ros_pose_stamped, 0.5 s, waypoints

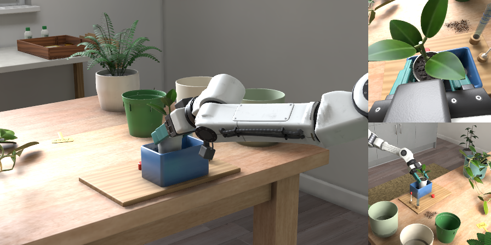R 734 247 118, 83 -11 -55, -13 -99 0, 58. Camera -249 1175 532, 68 -68 -27, -71 -71 -1
pose: {position: {x: 0.7337, y: 0.2466, z: 0.1184}, orientation: {x: 0.877, y: -0.058, z: 0.475, w: 0.030}}
gripper: {position: 0.0584}

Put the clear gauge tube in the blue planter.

pose: {position: {x: 0.7343, y: 0.2469, z: 0.1184}, orientation: {x: 0.878, y: -0.057, z: 0.474, w: 0.031}}
gripper: {position: 0.0804}
